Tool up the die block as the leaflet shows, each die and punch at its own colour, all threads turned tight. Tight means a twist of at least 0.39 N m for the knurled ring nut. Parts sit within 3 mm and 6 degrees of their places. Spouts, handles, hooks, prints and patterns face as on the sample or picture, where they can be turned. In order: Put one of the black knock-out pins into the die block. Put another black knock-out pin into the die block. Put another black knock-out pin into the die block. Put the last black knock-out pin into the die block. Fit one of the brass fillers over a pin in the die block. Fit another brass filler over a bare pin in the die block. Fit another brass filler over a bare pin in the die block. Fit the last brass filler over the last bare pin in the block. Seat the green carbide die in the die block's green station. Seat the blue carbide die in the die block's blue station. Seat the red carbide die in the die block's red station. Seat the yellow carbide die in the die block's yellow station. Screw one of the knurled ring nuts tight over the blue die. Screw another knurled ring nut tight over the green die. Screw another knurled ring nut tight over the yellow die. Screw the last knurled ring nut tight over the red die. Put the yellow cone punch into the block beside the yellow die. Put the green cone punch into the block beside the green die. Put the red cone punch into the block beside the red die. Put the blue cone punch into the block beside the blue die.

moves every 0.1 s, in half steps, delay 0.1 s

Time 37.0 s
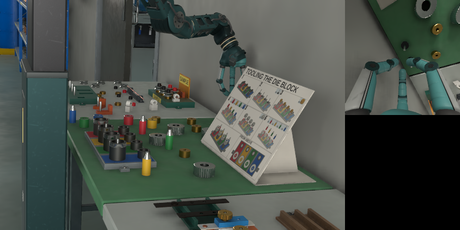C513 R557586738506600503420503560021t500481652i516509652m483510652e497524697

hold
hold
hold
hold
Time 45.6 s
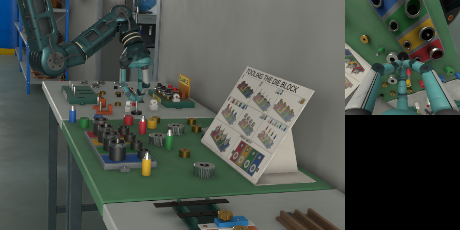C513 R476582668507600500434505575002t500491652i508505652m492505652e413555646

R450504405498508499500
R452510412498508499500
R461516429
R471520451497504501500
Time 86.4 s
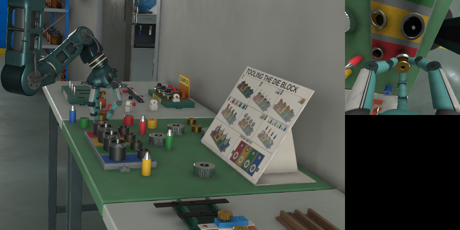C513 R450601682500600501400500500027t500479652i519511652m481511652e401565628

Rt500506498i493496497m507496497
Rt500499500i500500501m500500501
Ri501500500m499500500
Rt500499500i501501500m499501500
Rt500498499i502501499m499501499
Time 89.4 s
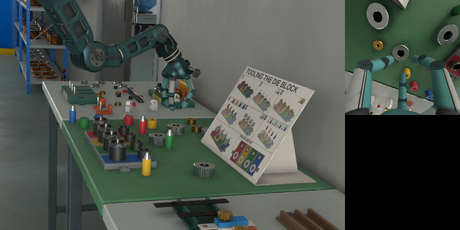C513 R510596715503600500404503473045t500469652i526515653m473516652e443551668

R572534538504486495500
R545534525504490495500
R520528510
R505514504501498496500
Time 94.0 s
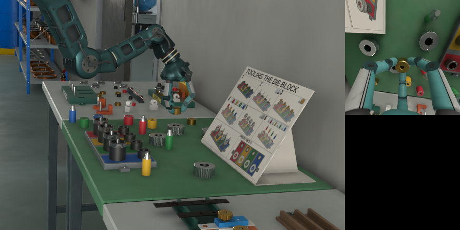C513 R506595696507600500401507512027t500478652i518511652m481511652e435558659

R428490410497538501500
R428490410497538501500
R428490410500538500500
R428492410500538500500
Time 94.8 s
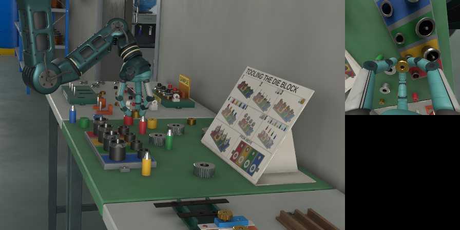C513 R476591659506600497422506562027t500478652i518511652m481511652e410566639

R437506428497532501500i484489491
R457510451498524499500i484489491m515491492
R477516474500514500500i484489491
R491520489i484489491
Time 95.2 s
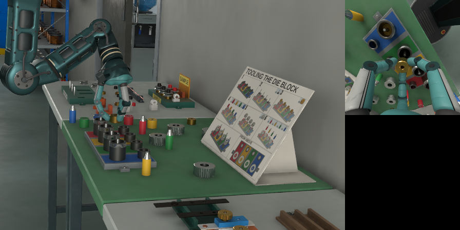C513 R463592644505600496438506578027t500478652i518511652m481511652e397565632

R497516497499502502500i484489491
Ri484489491
R500502500i484489491
R500500500i484489491
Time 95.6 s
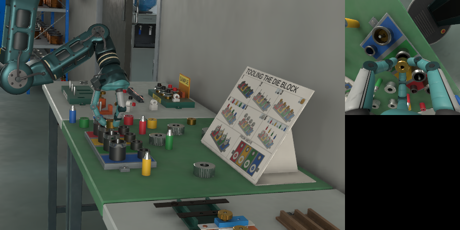C513 R461595642504600495440506580027t500478652i518511652m481511652e395565631

Ri484489491
R500502500i484489491
R500506500i484489491
R500510500i484489491
R500510500i484489491
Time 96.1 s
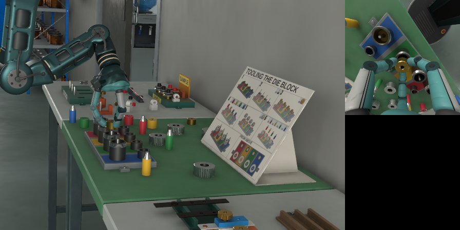C513 R461596642504600495440506580027t500478652i518511652m481511652e395565631

R500512500i484489491
R500512500i484489491
R500510500i484489491
R500510500i484489491
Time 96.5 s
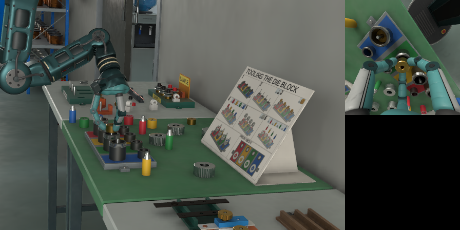C513 R461599642504600495440506580027t500478652i518511652m481511652e394565630

R500510500i484489491
R500506500i484489491
Ri484489491
Ri485489491
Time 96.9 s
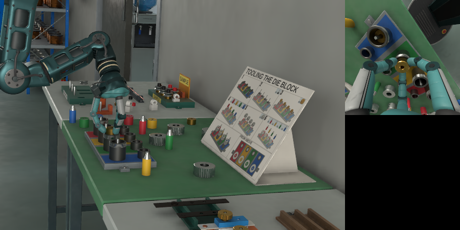C513 R461600642504600495440506580027t500478652i518511652m481511652e393565630

Ri485489491
Rt500510496i488491494m511493494
Rt500503499i496497499m504498499
Rt500499500i501500500m499500500
Rt500499500i501501500
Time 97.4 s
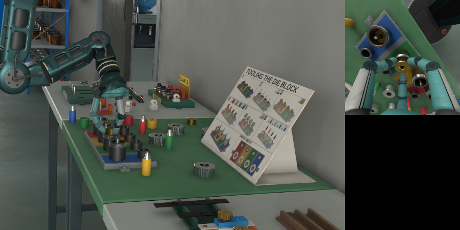C513 R462600642504600495440506580028t500477652i518511652m480511652e393565630

Rt500499500i502501500m499501500
Rt500498500i502501500m498501500
Rt500495500i505503500m495503500
Rt500494500i506504500m494504500
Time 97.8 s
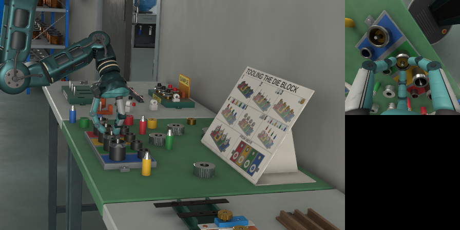C513 R462600642504600495440506580032t500475653i521512653m479512652e393565630

Rt500495500
hold
hold
R500498500
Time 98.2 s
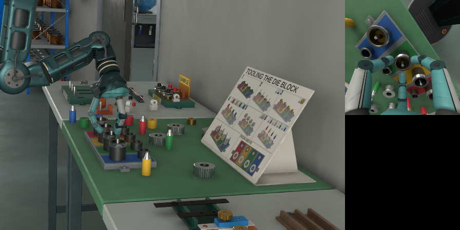C513 R461600642504600495440506580046t500469653i527515653m473516652e393565630

R502494501
R501484503
R501474504500498500500
R503474509500496500500
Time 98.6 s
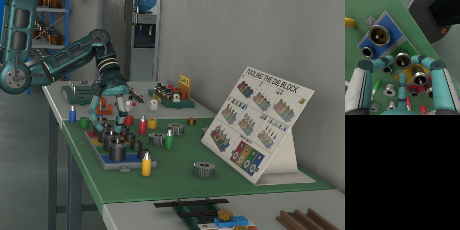C513 R462598643504600495440506580046t500469653i527516653m473516652e394565630

R509480519500492500500
R522486545501482503500
R534486572501472503500
R539490588501466504500
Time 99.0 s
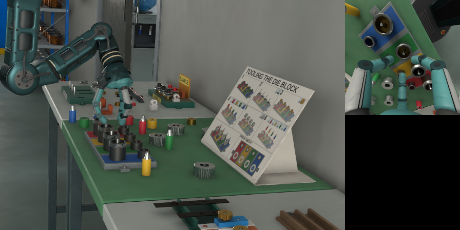C513 R465594649504600496433505574046t500469653i527516653m473516652e398565632

R539494588503468505500
R532498571503474503500
R520498548502482501500
R509498524503490499500
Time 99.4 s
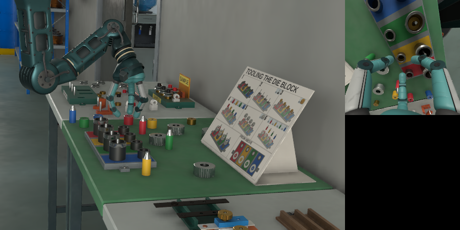C513 R472593666502600497419503558046t500469653i527516653m473516652e410566640

hold
hold
hold
B501500500
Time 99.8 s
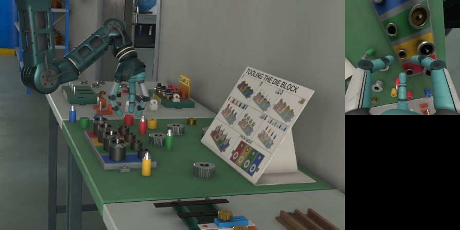C513 R473593667502600498417503556046t500469653i527516653m473516652e411566641

B509500500
B524500500
B540500500
B548500500
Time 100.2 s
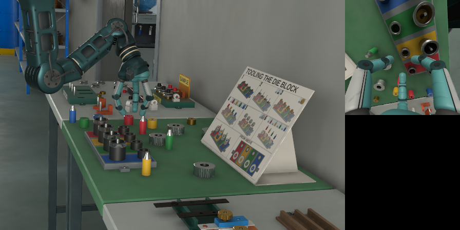C513 R477592669503600499417503556046t500469653i527516653m473516652e415566642

R511506504 B547500500
B537500500
B521500500
hold
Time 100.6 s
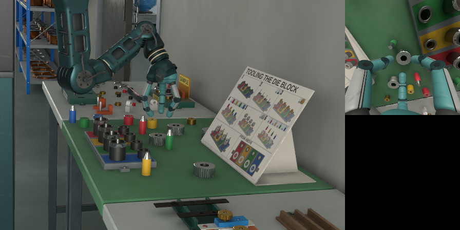C513 R497594675502600498417502556046t500469653i527516653m473516652e433566648

hold
hold
hold
hold
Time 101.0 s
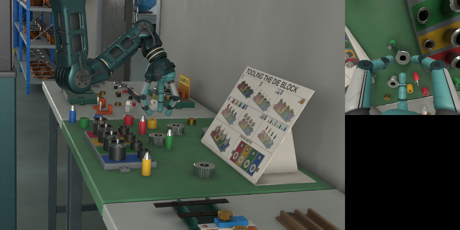C513 R495593675503600499417503556046t500469653i527516653m473516652e434566648

hold
hold
hold
hold
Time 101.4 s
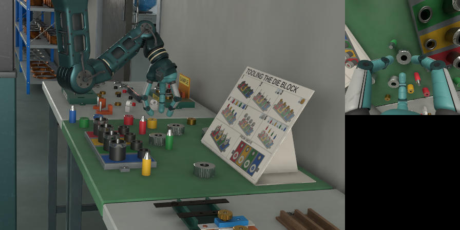C513 R496593675502600498417503556046t500469653i527516653m473516652e434566648

hold
R512502523500492500500
R522504549499484502500
R531506573499476502500
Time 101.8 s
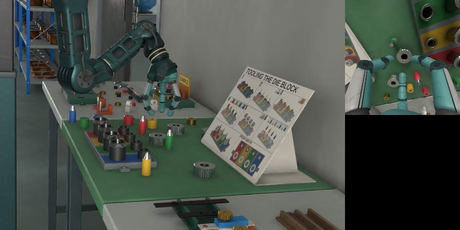C513 R497593678502600499415503553046t500469653i527516653m473516652e435566649

R537506587501470503500
R539506594502468501500
R539506594502468501500
R537506594502468501500
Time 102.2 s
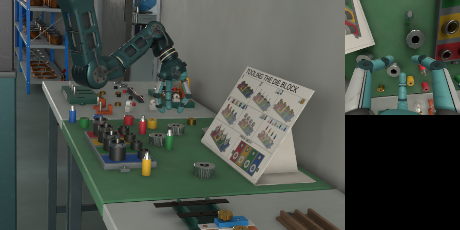C513 R505595696501600499406501534046t500469653i527516653m473516652e444564658

R537506594502468501500
R537506596502468501500
R537506596502468501500
R537506596500466500500
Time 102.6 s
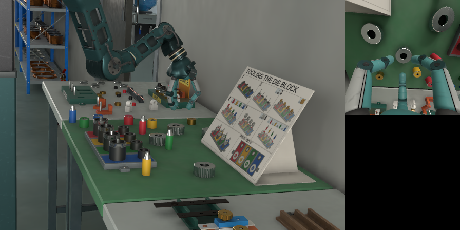C513 R513596716500600499401500511046t500469653i527516653m473516652e452559670

R537506596500466500500
R535508595502466501500
R534510592504466499500
R532518586503466499500
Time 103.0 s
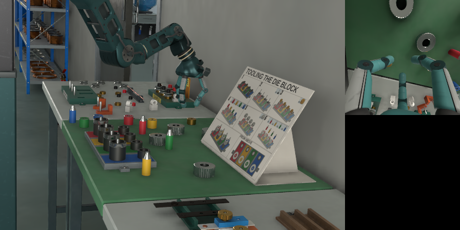C513 R520598736499600499401499486046t500469653i527516653m473516652e461551682

R529526574503466499500
R520530550503472499500
R512528527503480499500
R505518510
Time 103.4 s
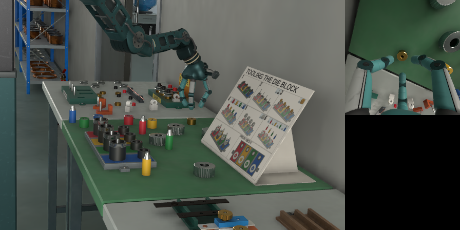C513 R525603749500600499406499465046t500469653i527516653m473516652e467541692

hold
hold
R499512497
R497528495
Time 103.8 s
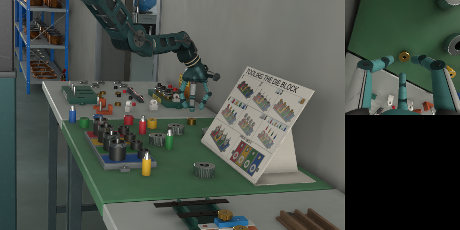C513 R525604750500600500407500463046t500469653i527516653m473516652e468540692

R496546492
R498552493
R497542495
R498524499
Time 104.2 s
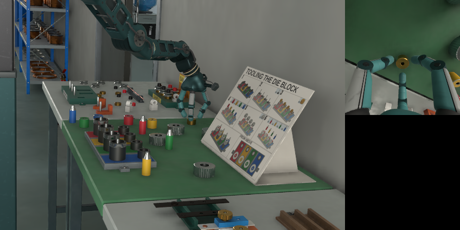C513 R525614749500600500407500463046t500469653i527516653m473516652e468540692

R500510500
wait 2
R500500500
hold
Rt500503500i497498500m502499500
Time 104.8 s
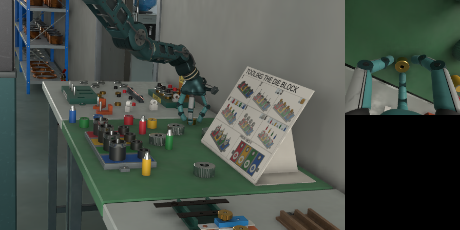C513 R525616749500600500407500463046t500469653i527516653m473516652e469539693

Rt500505500i495497500m504498500
Rt500505500
Rt500505500i495497500m504498500
Rt500505500i495497500m504498500
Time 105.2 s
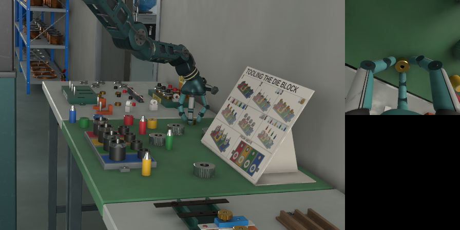C513 R525616749500600500407500463037t500474653i523513653m476514652e469539693

Rt500505500i495497500m504498500
Rt500501500i498499500m504498500
Ri500500499m504498500
Rt500505498i494497497m503498498
Rt500510496i488493495m509495496
Rt500512496i486492494m510494495
hold
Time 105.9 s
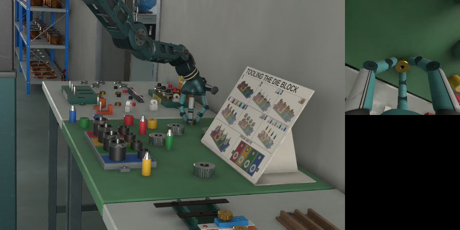C513 R525616749500600500407500463028t500478652i519511652m480511652e469539693

Rt500510496
Rm511494495
hold
R500496500
R501478498
R498456493500504500500
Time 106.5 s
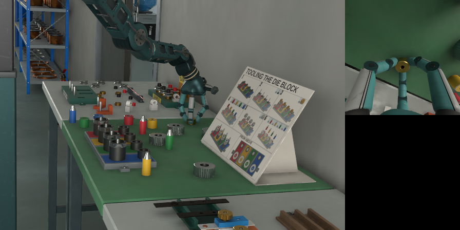C513 R525615749500600500407500463027t500478653i519511653m480511652e468539693

R490438472500516500500
R480432445500528500500t500511496i487492494
R472438422500532500500t500512495i485491493m513492494
R468448408500534500500t500513494i483490491m515492492
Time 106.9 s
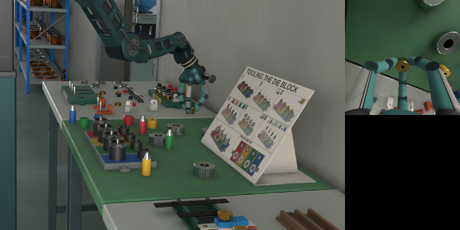C513 R522603741501600501403501476027t500478653i519511653m480511652e464546687

R464460401497534501500t500514494m515491492
R462468400497536501500i483490491
R461474399500534500500i483489491
R461478397500534500500
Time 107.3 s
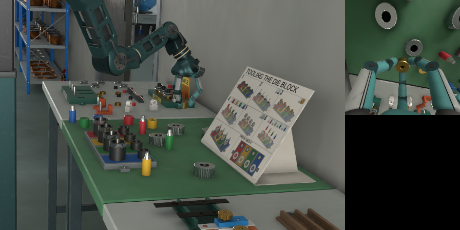C513 R514595721501600501400501500027t500478653i519511653m481511652e456556675

R460482395497534501500
R459484397497534501500
R457488398498534499500
R454496399500532500500
